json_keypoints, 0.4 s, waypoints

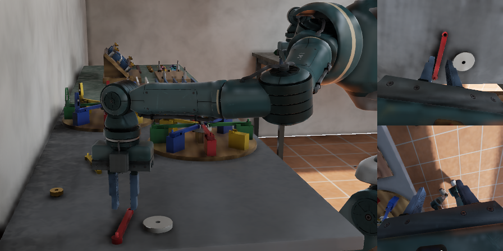R 499 -235 178, 1 0 -100, -46 -89 0, 69. L 143 659 48, 0 0 -100, -67 -74 0, 26. Base. Camera -636 1100 427, 77 -59 -24, -61 -79 0
{"right": {"points": [497.6, -234.6, 298.1, 519.7, -195.5, 178.2, 478.3, -274.5, 178.0]}, "left": {"points": [142.5, 659.3, 168.3, 127.4, 641.9, 48.3, 158.3, 675.9, 48.3]}, "base": [0.0, 0.0, 0.000]}

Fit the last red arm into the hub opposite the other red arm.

{"right": {"points": [497.6, -234.7, 298.0, 519.7, -195.7, 178.1, 478.3, -274.6, 177.9]}, "left": {"points": [143.2, 659.5, 151.0, 128.2, 642.5, 30.9, 158.8, 676.7, 31.0]}, "base": [0.0, -0.1, 0.000]}
